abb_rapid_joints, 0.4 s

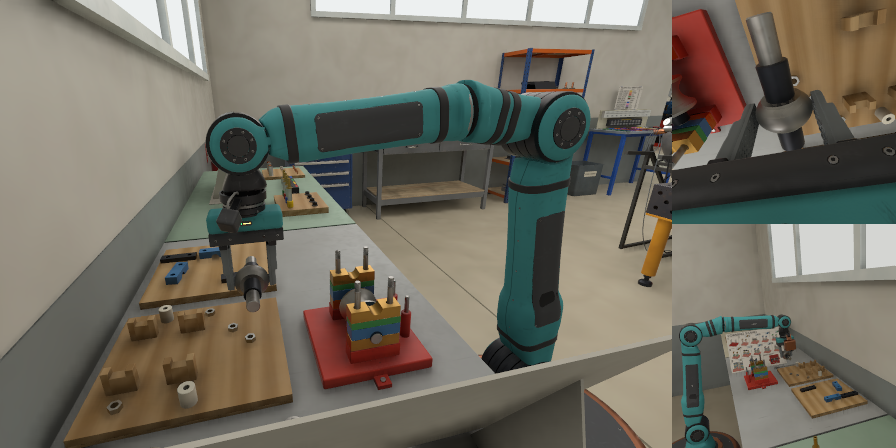R joints -2 2 93 0 84 92, 678 20 1002, 0 0 -100, 100 0 0, 56. Base. Camera 667 551 1282, -23 -91 -34, -97 25 -1
MoveAbsJ [-1.9,1.7,93.4,0.0,84.4,92.1], vmax, fine, tool0;
g_MoveTo 55.9;
Set_base [0.0,0.0,0.0];

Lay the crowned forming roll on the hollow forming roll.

MoveAbsJ [-3.4,-8.8,100.6,0.0,88.0,93.5], vmax, fine, tool0;
g_MoveTo 46.1;
